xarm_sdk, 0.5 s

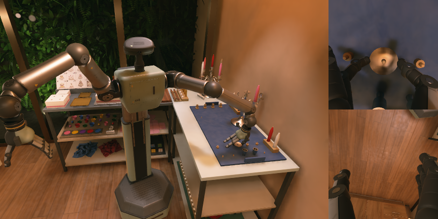R 439 -631 360, 0 0 -100, 0 100 0, 126, tips 0 -75 145, 23 74 147, 0 74 147, -23 74 147. L 483 559 39, -24 5 -97, 31 95 -3, 50, tips 0 35 145, 23 -95 136, 0 -32 147, -23 -97 134. Base. Camera 1221 -414 914, -78 40 -48, 45 89 1
right.set_servo_cartesian([439.1, -631.3, 360.2, 179.9, -0.1, 180.0])
right.set_gripper_position(850)
right.move_thumb(0.0, -75.3, 145.1)
right.move_index(23.0, 73.6, 146.7)
right.move_middle(0.0, 73.6, 146.7)
right.move_ring(-23.0, 73.6, 146.7)
left.set_servo_cartesian([482.6, 559.0, 38.5, -178.2, -14.2, 161.5])
left.set_gripper_position(335)
left.move_thumb(0.0, 35.3, 144.7)
left.move_index(23.0, -94.6, 136.0)
left.move_middle(0.0, -32.2, 146.7)
left.move_ring(-23.0, -96.7, 133.8)
base.move(0.0, 0.0, 0.0)

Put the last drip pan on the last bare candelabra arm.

right.set_servo_cartesian([438.9, -631.4, 360.2, 179.9, -0.1, 180.0])
left.set_servo_cartesian([480.5, 560.6, 62.1, -178.2, -14.3, 161.3])
left.set_gripper_position(238)
left.move_thumb(0.0, 31.7, 144.1)
left.move_index(23.0, -91.7, 137.3)
left.move_middle(0.0, -26.7, 145.9)
left.move_ring(-23.0, -91.5, 137.2)
